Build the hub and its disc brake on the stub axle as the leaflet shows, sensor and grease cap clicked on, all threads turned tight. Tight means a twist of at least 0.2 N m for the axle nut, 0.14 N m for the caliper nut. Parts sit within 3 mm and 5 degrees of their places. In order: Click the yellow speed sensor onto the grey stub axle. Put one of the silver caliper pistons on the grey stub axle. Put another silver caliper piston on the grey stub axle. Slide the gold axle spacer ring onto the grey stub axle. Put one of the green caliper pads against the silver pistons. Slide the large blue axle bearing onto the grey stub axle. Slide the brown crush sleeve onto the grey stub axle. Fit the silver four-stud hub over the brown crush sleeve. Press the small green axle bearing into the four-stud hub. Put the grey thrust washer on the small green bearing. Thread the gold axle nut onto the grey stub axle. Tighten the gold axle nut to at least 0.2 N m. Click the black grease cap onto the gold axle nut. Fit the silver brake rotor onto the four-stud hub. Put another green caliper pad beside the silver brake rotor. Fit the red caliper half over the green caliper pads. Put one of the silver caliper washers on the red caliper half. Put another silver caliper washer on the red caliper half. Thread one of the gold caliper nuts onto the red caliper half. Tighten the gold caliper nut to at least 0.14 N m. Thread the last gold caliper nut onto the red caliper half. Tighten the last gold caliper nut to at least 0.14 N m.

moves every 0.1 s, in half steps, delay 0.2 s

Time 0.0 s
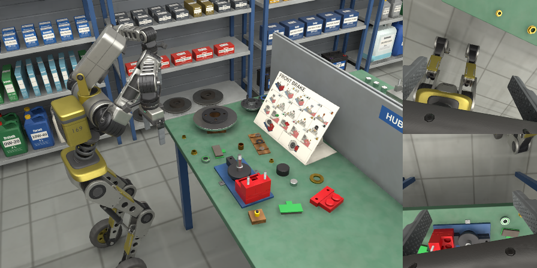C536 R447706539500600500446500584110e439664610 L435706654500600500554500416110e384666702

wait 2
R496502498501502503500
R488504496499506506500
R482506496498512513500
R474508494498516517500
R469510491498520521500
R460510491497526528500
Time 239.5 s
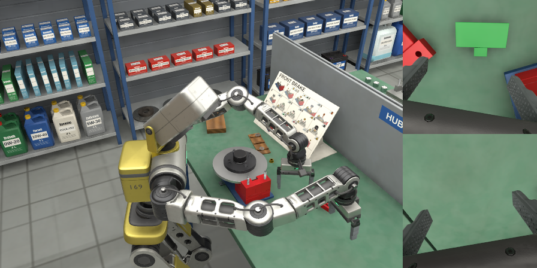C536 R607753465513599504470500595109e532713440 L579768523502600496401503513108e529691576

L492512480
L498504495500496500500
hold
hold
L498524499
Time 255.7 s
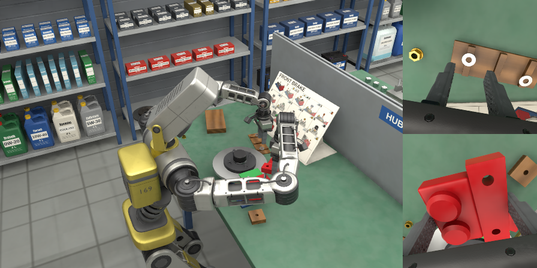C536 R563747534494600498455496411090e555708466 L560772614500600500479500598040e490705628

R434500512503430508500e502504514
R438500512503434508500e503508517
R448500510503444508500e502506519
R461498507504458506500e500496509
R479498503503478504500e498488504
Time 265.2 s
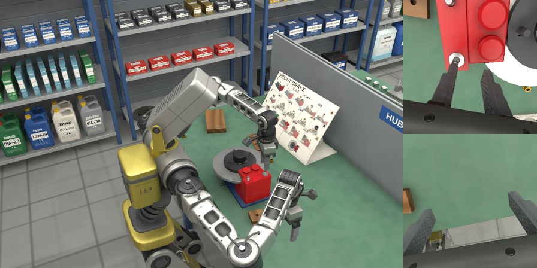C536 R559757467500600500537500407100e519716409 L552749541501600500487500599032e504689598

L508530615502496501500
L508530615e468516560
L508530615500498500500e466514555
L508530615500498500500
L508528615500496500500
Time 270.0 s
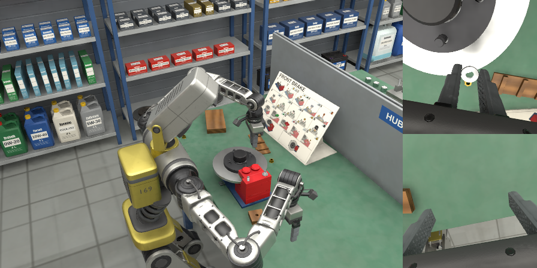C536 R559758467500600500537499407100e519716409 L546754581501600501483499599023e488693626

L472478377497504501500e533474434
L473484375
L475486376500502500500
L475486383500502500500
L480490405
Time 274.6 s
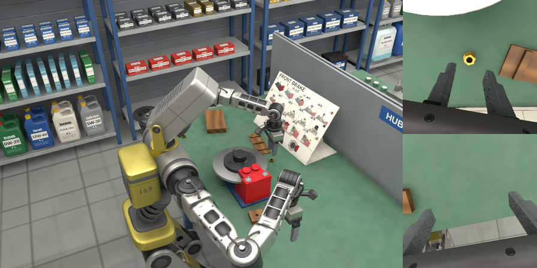C536 R559758467500600500537500407100e519716409 L569774593500600500478500597038e501707615

hold
hold
L501498498
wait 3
L500524500
L500544500500502500500
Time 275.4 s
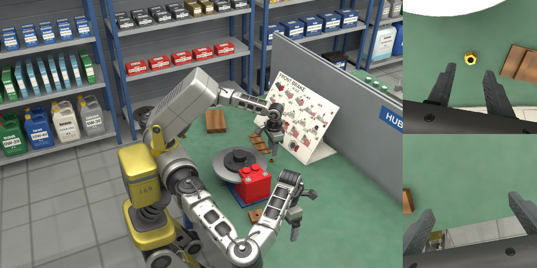C536 R559758467500600500537500407100e519716409 L569773592500600500478500597038e502707614

L498552499
L500544500
L500536500
L500526500
L500514500
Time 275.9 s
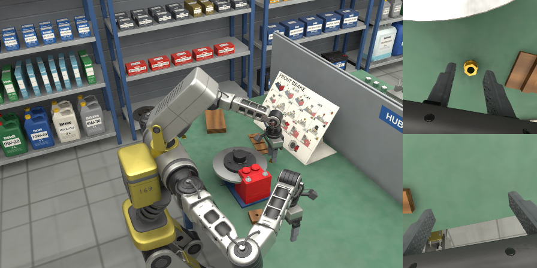C536 R559758467500600500537500407100e519716409 L569783592500600500478500598038e502712614

hold
hold
L500500500500500500462
hold
hold
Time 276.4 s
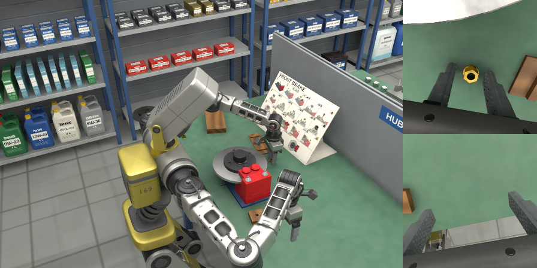C536 R559758467500600500537500407100e519716409 L569787592500600500478500598038e503714614

hold
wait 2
L498472495500496500500e498476499
L495442487500490500500
L489422463500472500500
L480416437500454500500
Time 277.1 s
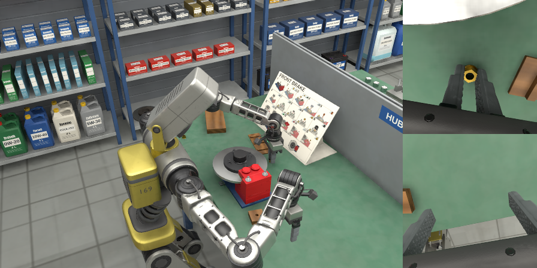C536 R559758467500600500537500407100e519716409 L569785592500600500477500597016e503712614

L476416419500440500500
L473420411499432502500
L470432403499426502500
L469442395500422500500
L468448393500420500500
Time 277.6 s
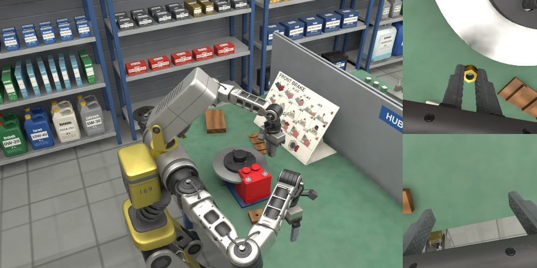C536 R559758467500600500537500407100e519716409 L565765577501600500443500582016e502698610

L468452393499418502500
L467456399499422502500
L472460408500430500500
L479468429498446499500
L486480453498462499500
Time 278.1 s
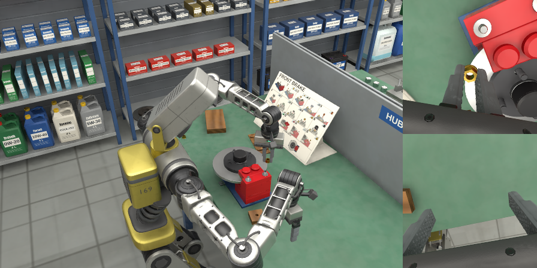C536 R559758467500600500537500407100e519716409 L556749546500600500401500517016e503685595

L494490477
L499496493500494500500
hold
hold
hold
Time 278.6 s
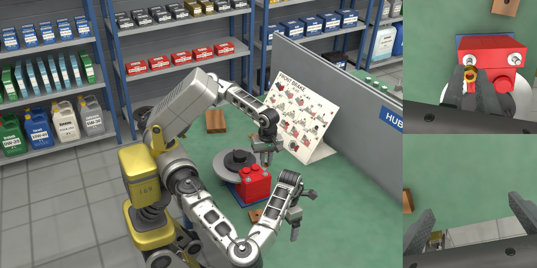C536 R559758467500600500537500407100e519716409 L552744535500600500401500488016e502681587

hold
L499502502
L501502503
hold
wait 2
L500520500
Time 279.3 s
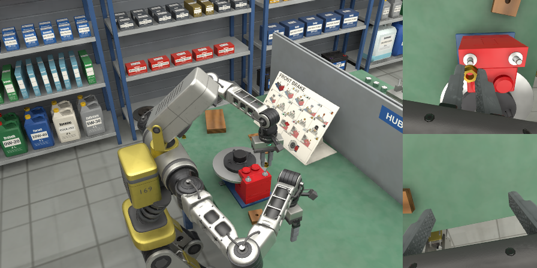C536 R559758467500600500537500407100e519716409 L552744535500600500401500487016e502681587

L500540500
L500540500
L500528500
L500514500
hold
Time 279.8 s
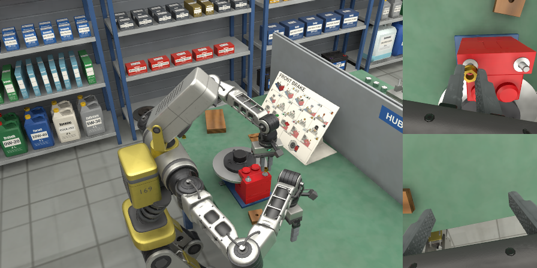C536 R559758467500600500537500407100e519716409 L552750536500600500401500487016e504683588

hold
hold
L500506500
L500512500499508502500
L500510500499546502500e505508503
L502504501500588500500
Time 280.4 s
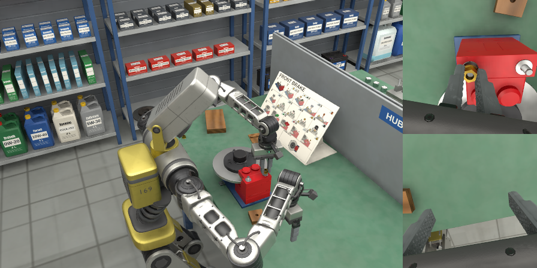C536 R559758467500600500537500407100e519716409 L552753536500600500401500488016e504684588

L502504501500610500500
L502504501500614500500
L502502501500614500500
L502502501500614500500
L502502501500614500500
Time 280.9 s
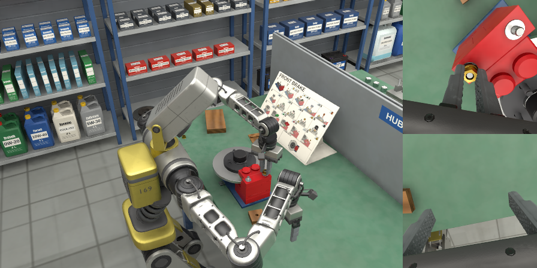C536 R559758467500600500537500407100e519716409 L552753536500600500426500567016e506688590

L502502501500614500500
L502502501500614500500
L502502501500614500500
L504502502500614500500
L504502502500614500500
